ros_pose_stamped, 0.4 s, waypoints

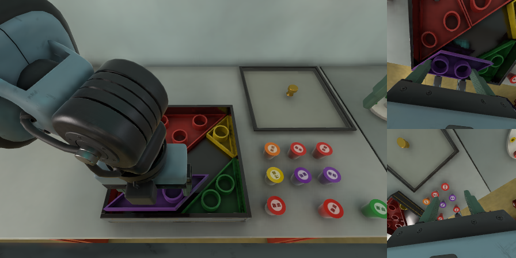R 427 -348 179, 0 0 -100, -43 -90 0, 60. L 314 65 87, 0 0 -100, 0 -100 0, 93. Base. Head 0 55. Camera 211 0 418, 58 0 -82, 0 -100 0
right_pose: {position: {x: 0.4273, y: -0.3482, z: 0.1787}, orientation: {x: -0.976, y: 0.220, z: 0.001, w: 0.002}}
right_gripper: {position: 0.0598}
left_pose: {position: {x: 0.3135, y: 0.0647, z: 0.0870}, orientation: {x: 1.000, y: 0.002, z: 0.001, w: 0.002}}
left_gripper: {position: 0.0928}
base: {forward: 0.0000, left: 0.0000, turn_left: 0.000}
head: {pan: 0.002, tilt: 0.958}

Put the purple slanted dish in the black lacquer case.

right_pose: {position: {x: 0.4272, y: -0.3482, z: 0.1786}, orientation: {x: -0.976, y: 0.220, z: 0.001, w: 0.002}}
left_pose: {position: {x: 0.3123, y: 0.0645, z: 0.0838}, orientation: {x: 1.000, y: 0.002, z: 0.001, w: 0.002}}
left_gripper: {position: 0.0832}
base: {forward: -0.0005, left: 0.0000, turn_left: 0.000}
head: {pan: 0.000, tilt: 0.956}
